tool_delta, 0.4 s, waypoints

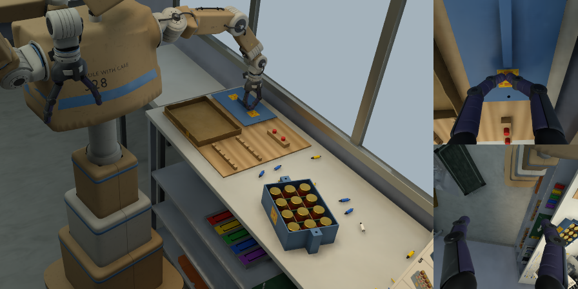R -322 711 1080, 0 100 0, 74 0 67, 126, tips 0 -74 146, 0 74 147. L 240 1175 1890, 0 100 0, 86 0 51, 0, tips 0 8 146, 0 -7 146. Base. Camera 1222, 4 59 80, 100 -7 0

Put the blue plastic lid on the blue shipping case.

R501499500500500500500 L539503481500500499529t500516500i500485500 B500500500
